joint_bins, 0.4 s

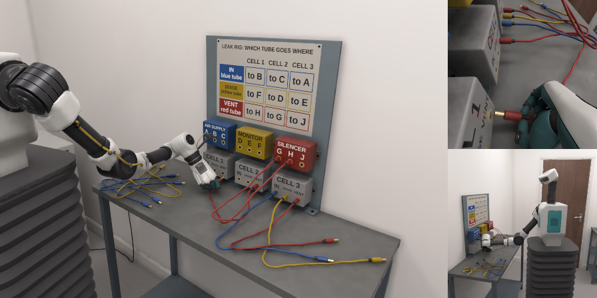R joints 32 5 53 -31 -81 141, 559 -396 16, 51 -13 -85, -59 -77 -23, 0, tips 15 36 106, 19 54 108, 7 45 64, -10 43 56, -22 42 51. Torso joints 442. Base. Camera -539 -893 636, 86 36 -36, 39 -92 1

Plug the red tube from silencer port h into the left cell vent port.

126 126 138 127 121 125 1 128 128 128 128 128 128 128 128 128 128 128 128 128 128 128 128 128 128 128
